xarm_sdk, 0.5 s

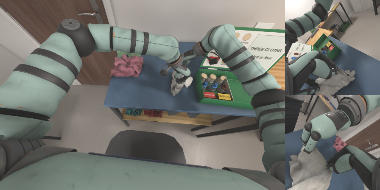R 523 -150 939, 0 0 -100, 5 100 0, 0, tips 13 32 105, 18 43 106, 3 40 104. L 440 -146 935, 0 0 -100, 5 100 0, 0, tips 12 -34 103, 18 -41 104, 2 -41 104. Base. Head 6 54. Camera 134 6 1340, 46 6 -89, 10 -99 -2
right.set_servo_cartesian([522.8, -149.7, 939.0, 179.8, 0.1, 177.2])
right.set_gripper_position(0)
right.move_thumb(13.3, 32.1, 104.8)
right.move_index(17.7, 43.0, 105.8)
right.move_middle(2.9, 39.5, 104.4)
left.set_servo_cartesian([440.4, -146.2, 934.5, -179.9, 0.1, 176.9])
left.set_gripper_position(0)
left.move_thumb(12.4, -34.5, 103.4)
left.move_index(17.9, -41.3, 104.2)
left.move_middle(1.8, -40.6, 104.3)
base.move(0.0, 0.0, 0.0)
head.move(5.8, 54.4)

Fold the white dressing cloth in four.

right.set_servo_cartesian([523.1, -112.3, 901.0, 179.8, 0.3, 177.2])
right.move_thumb(16.7, 62.1, 89.0)
right.move_index(15.5, 21.6, 94.9)
right.move_middle(4.4, 31.1, 99.3)
left.set_servo_cartesian([441.0, -108.2, 897.2, -180.4, 0.0, 176.9])
left.move_thumb(16.0, -59.9, 90.0)
left.move_index(16.4, -25.7, 95.8)
left.move_middle(4.1, -32.9, 99.8)
base.move(0.0, 0.1, 0.0)
